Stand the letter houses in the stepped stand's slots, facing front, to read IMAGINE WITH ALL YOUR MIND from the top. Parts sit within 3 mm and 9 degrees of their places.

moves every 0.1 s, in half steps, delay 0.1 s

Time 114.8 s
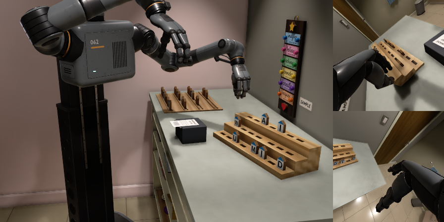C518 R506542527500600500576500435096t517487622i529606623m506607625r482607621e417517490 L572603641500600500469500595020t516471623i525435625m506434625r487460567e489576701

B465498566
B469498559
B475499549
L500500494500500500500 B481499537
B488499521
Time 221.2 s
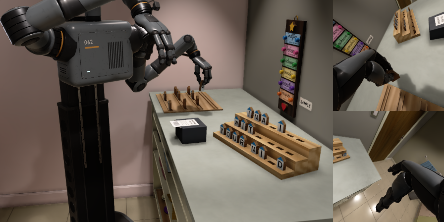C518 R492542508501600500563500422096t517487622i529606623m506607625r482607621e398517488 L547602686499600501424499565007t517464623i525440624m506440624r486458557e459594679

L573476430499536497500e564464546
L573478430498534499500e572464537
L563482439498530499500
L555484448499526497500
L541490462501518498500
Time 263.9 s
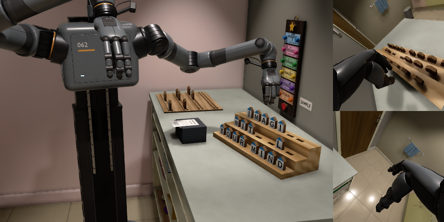C518 R470542472501600501538500407096t517487622i529606623m506607625r482607621e374517480 L602602606500600500494500600021t517472624i525434624m506435624r487460566e521569653

B472498565
L499500504 B469498571
B468498575
B467498576
B466497577
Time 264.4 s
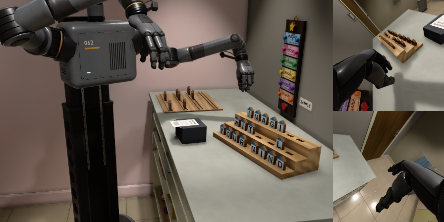C518 R492542502500600500560500420096t517487622i529606623m506607625r482607621e397517485 L584603667500600500469500595021t517472624i525434624m506435624r487460566e493569690

B467497574
B470498568
B473498558
B477499550
B483499540
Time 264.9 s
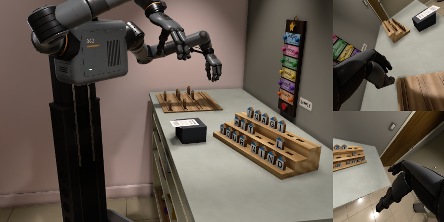C518 R504542537500600500579500439096t517487622i529606623m506607625r482607621e416517495 L551603720500600500445500584021t517472624i525434624m506435624r487460566e459569717

L502498494 B488499527
R502502494 B493499515
L505500493
hold
hold
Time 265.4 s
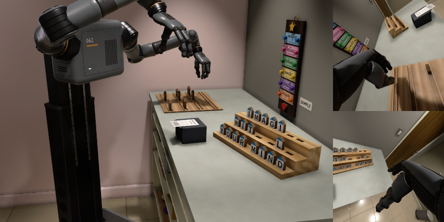C518 R505542542500600500581500442096t517487622i529606623m506607625r482607621e420517498 L546603726500600500442500581021t517472624i525434624m506435624r487460566e452569722

R499500497 L500500500
hold
hold
hold
hold
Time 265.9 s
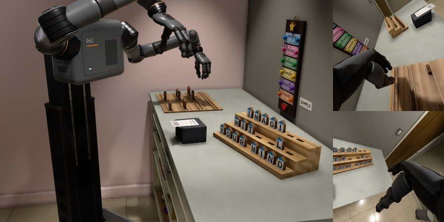C518 R505542542500600500581500442096t517487622i529606623m506607625r482607621e419517497 L546603726500600500442500581021t517472624i525434624m506435624r487460566e452569722

hold
L495506517500490500500
L491512539500480500500
L484520563500468500500
L479526582500458500500
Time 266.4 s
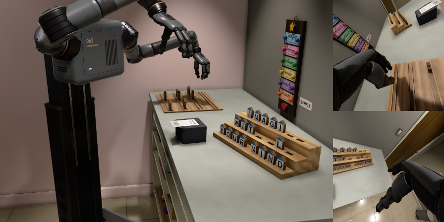C518 R505542542500600500581500442096t517487622i529606623m506607625r482607621e420517497 L544605733500600500431500573021t517472624i525434624m506435624r487460566e449570721

L476530596500452500500
L476532606500446500500
L475534608500444500500
L474536610503444499500
L475536608503444499500
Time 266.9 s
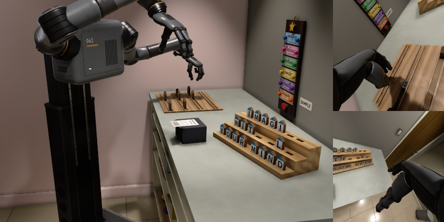C518 R505542542500600500581500442096t517487622i529606623m506607625r482607621e420517497 L537614761500600499405500532021t517472624i525434624m506435624r487460566e444572720

L476534606500444500500
L478530595502450501500
L481524581503458499500
L484520563503468499500
L490512543502478501500
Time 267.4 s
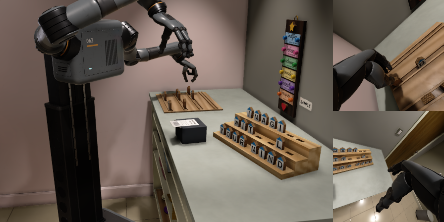C518 R505542542500600500581500442096t517487622i529606623m506607625r482607621e420517497 L531622784500600499400500490021t517472624i525434624m506435624r487460566e447572720

L496506522502488501500
L501502509
hold
L501498498500500500500
hold
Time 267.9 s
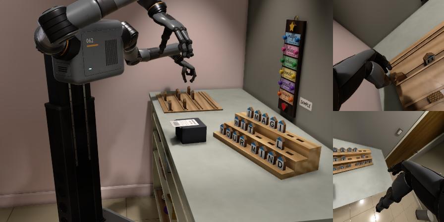C518 R505542542500600500581500442096t517487622i529606623m506607625r482607621e420517497 L531622787500600500401500485021t517472624i525434624m506435624r487460566e448572720

hold
L500500500
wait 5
L502498501
hold
hold
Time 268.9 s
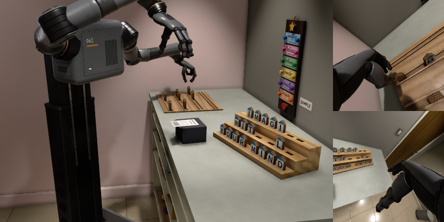C518 R505542542500600500581500442096t517487622i529606623m506607625r482607621e420517497 L531622788500600500401500485021t517472624i525434624m506435624r487460566e448572720

hold
L502518490500498500500
L505536483
L507546483500496500500
L505542487t500497500i500501500m500502500
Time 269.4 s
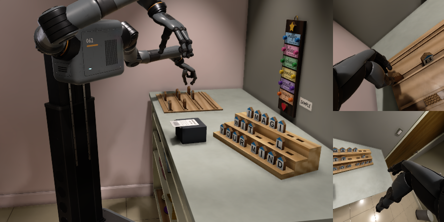C518 R505542542500600500581500442096t517487622i529606623m506607625r482607621e420517497 L532628785500600500401500483021t517472624i525434624m506435624r487460566e448575719

L501534492t500495500i500504500m500504500
L501520498t500495500m500504500
L500510500t500495500i500504500m500504500
L500502500t500495500i500504500m500504500
Lt500498500i500504500m500504500
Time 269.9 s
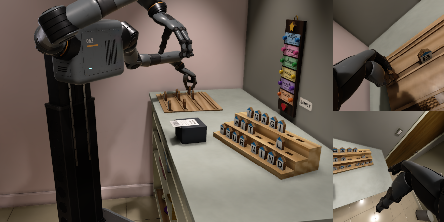C518 R505542542500600500581500442096t517487622i529606623m506607625r482607621e420517497 L532634784500600500402500482011t517466624i525439624m506439625r487460566e448577717

Lt500501500i500504500m500499500
Lt501493498i500501500m500502499
L500498500t502482494i500505498m500506497r500500498
L501482498t503474490i499509496m500511495r500500497
L501464492500502500500t503474489i499512495m500512494
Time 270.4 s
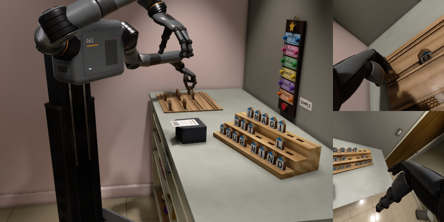C518 R505542542500600500581500442096t517487622i529606623m506607625r482607621e420517497 L532632784500600500402500482008t517464623i525440625m506440624r487460565e448577718

L507452471500510500500i499513495m500513494r500500497e476488506
L514446448500520500500t503476490r500500497e472488506
L520444426500528500500
L523446414500532500500r500500497
L526450407500536500500
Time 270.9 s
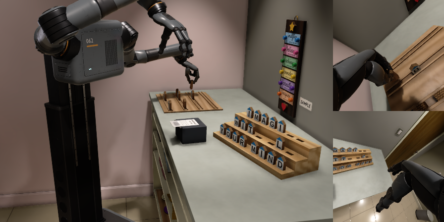C518 R505542542500600500581500442096t517487622i529606623m506607625r482607621e420517498 L536619769500600501400500502007t517463623i525440624m506440624r487460561e441574719

L526454405498538499500
L529456404498538499500r500499498
L529458404498536499500
L528462401497536501500
L528464399499536502500r500499499
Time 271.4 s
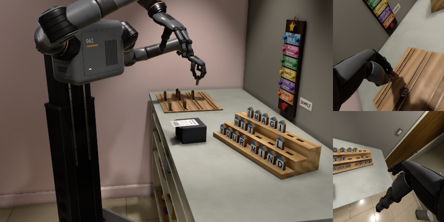C518 R505542542500600500581500442096t517487622i529606623m506607625r482607621e420517498 L544607743500600500406500535007t517463623i525440624m506440624r487459558e442573720

L530466400500536500500
L528470401498536499500
L528470401498536499500
L528472399500536500500
L529476398500536500500
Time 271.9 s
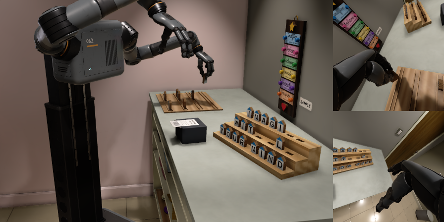C518 R505542542500600500581500442096t517487622i529606623m506607625r482607621e420517498 L552599716500600501423500564007t517463623i525440624m506440624r487458557e450572721

L529480398498536499500e549486502
L529484398497536501500
L528488399500536500500
L527492410500532500500
L521498424498526499500
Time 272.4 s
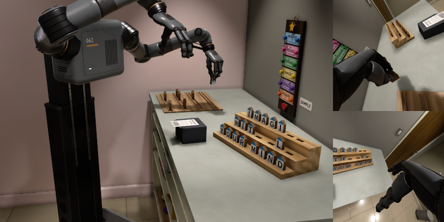C518 R505542542500600500581500442096t517487622i529606623m506607625r482607621e420517497 L560595690500600501448499585007t517463623i525440624m506440624r487458557e464568720

L515500444498518499500
L510502463500512500500
L505502483
L500500496498502499500
hold
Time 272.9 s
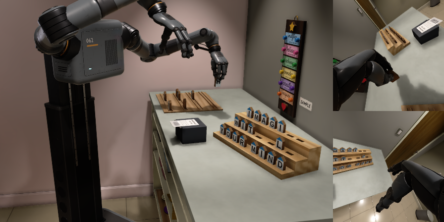C518 R505542542500600500581500442096t517487622i529606623m506607625r482607621e420517497 L562596681500600500457500590007t517463623i525440624m506440624r487458557e470568719

hold
L500500500 B501500498
B505500490
B513500474
L502500494 B521499458
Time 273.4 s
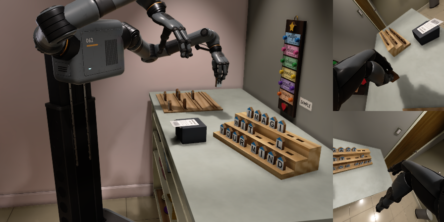C518 R502542537501600500579499438096t517487622i529606623m506607625r482607621e416517496 L566595673500600499461501592007t517463623i525440624m506440624r487458557e476568714

R502504488 B527499450
L504500489 B530499448
B531499449
B527500452
B521500463
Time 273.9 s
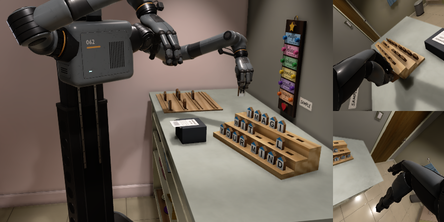C518 R494542505500600501563500422096t517487622i529606623m506607625r482607621e400517485 L586596624500600500482500598007t517463623i525440624m506440624r487458557e507568685

B513501477
L497498507
R500498506
hold
hold
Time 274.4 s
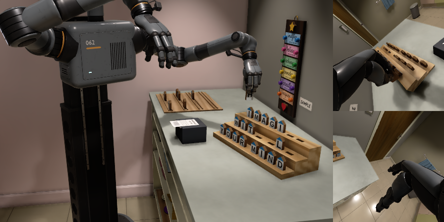C518 R492542501501600500560500420096t517487622i529606623m506607625r482607621e398517483 L588595617500600500485500599007t517463623i525440624m506440624r487458557e511568680

hold
R500502494 L500500496
hold
hold
hold
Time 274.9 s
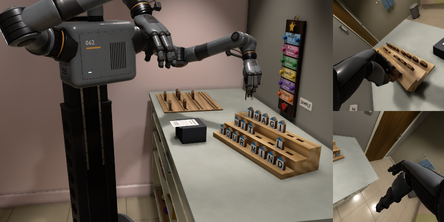C518 R492542500501600500560500420096t517487622i529606623m506607625r482607621e397517484 L588596615500600500486500599007t517463623i525440624m506440624r487458557e512568679

hold
L499498480500514500500 B500500500
L498496456500530500500
L498496433501546498500
L499502414500558500500
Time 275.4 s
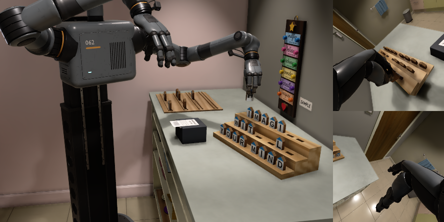C518 R491542500501600500560500420096t517487622i529606623m506607625r482607621e397517484 L588595607500600500506500600007t517463623i525440624m506440624r487458557e518566675

L499508399500570500500
L498512390503578499500
L498522390505578498500
L496532393508576497500
L496542411511570494500
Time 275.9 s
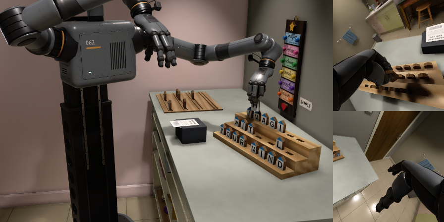C518 R492542500501600500560500420096t517487622i529606623m506607625r482607621e397517484 L588601580501600504568497573007t517463623i525440624m506440624r487458557e539562648

L495546429512560492500
L494542455509544493500t503477491i499514495r500499499
L495534474505530493500e510494463
L498520489501516496500e506490485
L501508498501506498500e504492495
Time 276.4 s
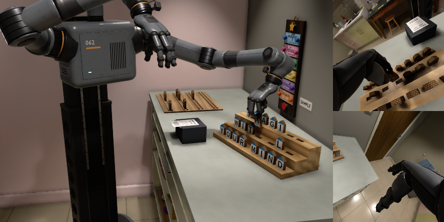C518 R492542500501600500560500420096t517487622i529606623m506607625r482607621e397517484 L587610569509599509590488542007t517464623i525441624m506441624r486457556e543562631

hold
hold
hold
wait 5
L497500501
hold
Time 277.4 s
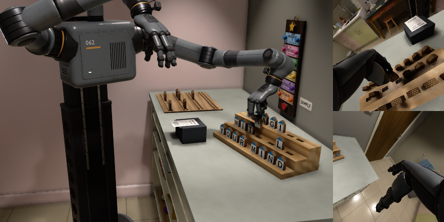C518 R492542500501600500560500420096t517487622i529606623m506607625r482607621e397517484 L587611569509599509590488542007t517464623i525441624m506441624r486457556e543561631

hold
hold
L503526499510504491500
L503550499522508483500
L496548494525508480500
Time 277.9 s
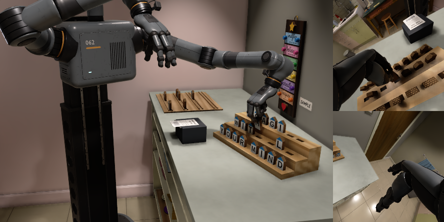C518 R492542500501600500560500420096t517487622i529606623m506607625r482607621e397517484 L587616569515597516590480538007t517464623i525441624m506441624r486457556e543563630

L491534490521506478500
L488522487512504485500
L490512487
L495506490497498501500
L500506496492498505500
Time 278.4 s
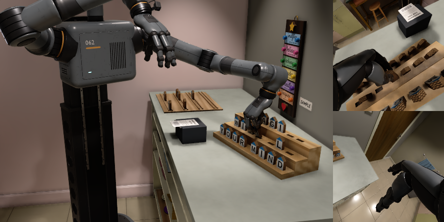C518 R491542500501600500560500420096t517487622i529606623m506607625r482607621e397517484 L586622566525594525589467533007t517464623i525441624m506441624r486457556e543565627

L505504504482498512500
L509502514476498518500m500511495
L514506520474498522500
L512510518477500521500
L507508509484500513500
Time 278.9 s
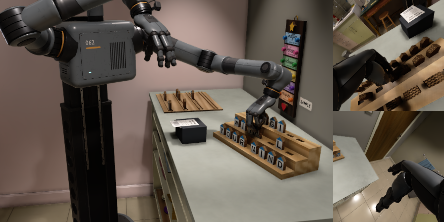C518 R492542500501600500560500420096t517487622i529606623m506607625r482607621e397517484 L588624569508600505592490539007t517464623i525441624m506441624r486457556e542566629

hold
hold
hold
Lt501488496i499507498m500506498
Lt500499500i500500501m500501500
